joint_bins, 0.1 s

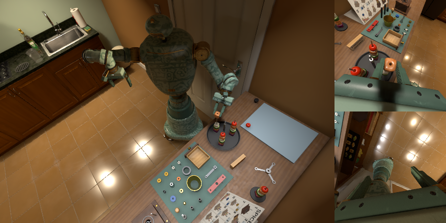R joints 135 53 -96 112 -106 133 -167, 365 -240 1280, 0 0 -100, 0 -100 0, 110. L joints 13 27 27 132 104 -131 34, 427 349 1079, 63 -30 -71, -43 -90 1, 30. Torso joints 384. Base. Camera 1042 301 1980, -55 -24 -80, -16 97 -19

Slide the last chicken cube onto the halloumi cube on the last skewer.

128 128 128 128 128 128 128 255 125 122 130 128 123 130 121 67 128 128 128 128
